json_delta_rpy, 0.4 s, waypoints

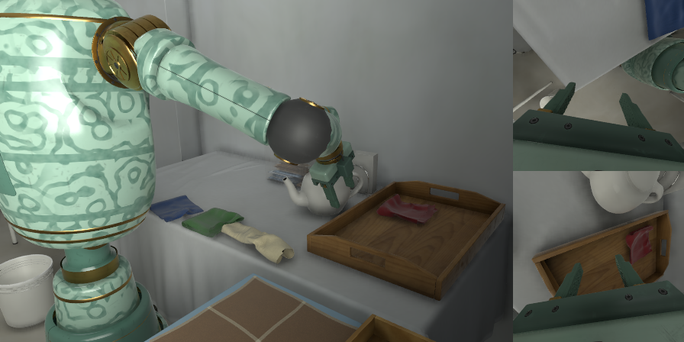R 468 -385 128, 47 1 -88, 88 -1 47, 60. L 278 376 185, 1 0 -100, -71 -71 -1, 81. Base. Camera -332 -884 495, 68 66 -31, 69 -72 -5

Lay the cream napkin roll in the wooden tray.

{"right": {"position": {"x": -57.6, "y": 50.8, "z": -9.0}, "rotation": {"roll": -0.2, "pitch": 7.8, "yaw": -0.1}, "grip": 0.61}, "left": {"position": {"x": 0.1, "y": 0.0, "z": -0.1}}}
